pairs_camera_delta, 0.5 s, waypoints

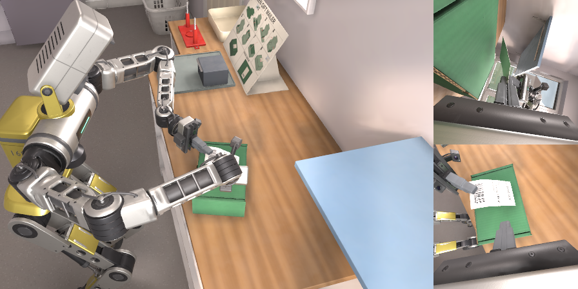R 30 98 1142, 3 19 98, 100 7 -4, 0. L -27 23 1229, 71 56 -42, 14 -70 -70, 0. Base. Camera 1817, 2 -71 -70

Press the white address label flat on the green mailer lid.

R: position x=+6 y=-8 z=+17 | L: position x=+0 y=+9 z=+8 grip=-1 | base forward=+0 left=+0 turn_left=+0.0
